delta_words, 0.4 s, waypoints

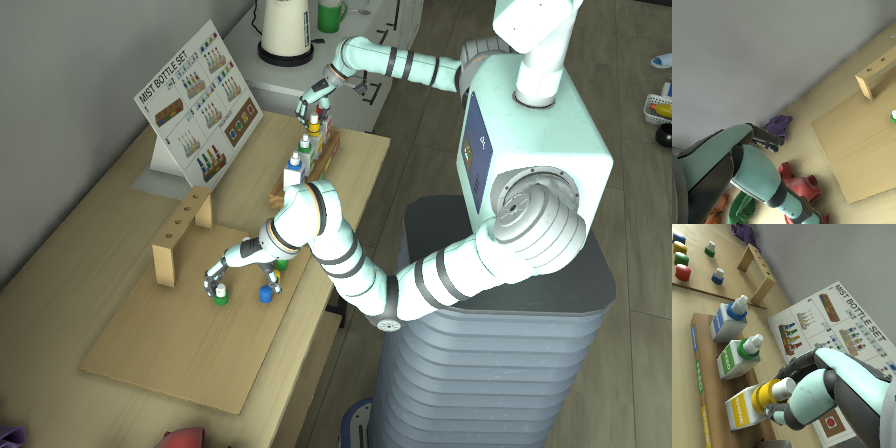R 16 992 1508, 1 100 0, -97 1 -26, 21, tips 12 21 104, 20 55 105, 5 53 104. L -82 823 774, 0 100 0, 100 0 2, 81, tips 13 10 103, 18 -89 104, 3 -89 105. Base. Camera 1926, 5 66 75, 100 -7 0

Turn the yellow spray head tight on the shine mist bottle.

R right 1 down 1 near 1 cw 50 close 14t503524491i498485495m500489495 L right 0 tipaway 0 B500500500
